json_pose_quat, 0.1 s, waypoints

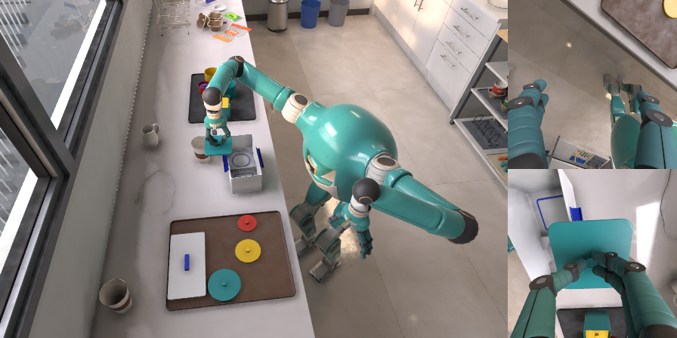R 428 -339 1008, 0 1 -100, 84 -54 0, 6, tips 0 -16 145, 12 7 146, -12 7 146. L 362 325 1064, 0 0 -100, 0 -100 0, 126, tips 0 75 145, 12 -74 147, -12 -74 147. Base. Camera 940 595 2025, -40 -53 -75, -80 60 0
{"right": {"position": [0.428, -0.339, 1.008], "rotation": [0.004, -0.878, -0.479, -0.004], "gripper": 0.006, "thumb": [0.000, -0.016, 0.145], "index": [0.012, 0.007, 0.146], "middle": [-0.012, 0.007, 0.146]}, "left": {"position": [0.362, 0.325, 1.064], "rotation": [0.001, 1.000, 0.001, 0.000], "gripper": 0.126, "thumb": [0.000, 0.075, 0.145], "index": [0.012, -0.074, 0.147], "middle": [-0.012, -0.074, 0.147]}, "base": [0.000, 0.000, 0.000]}

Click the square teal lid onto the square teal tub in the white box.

{"right": {"position": [0.384, -0.406, 1.013], "rotation": [0.004, -0.866, -0.501, 0.001], "gripper": 0.000, "thumb": [0.000, 0.000, 0.138], "index": [0.012, -0.006, 0.140], "middle": [-0.012, -0.005, 0.140]}, "left": {"rotation": [0.000, 1.000, 0.001, 0.000]}}
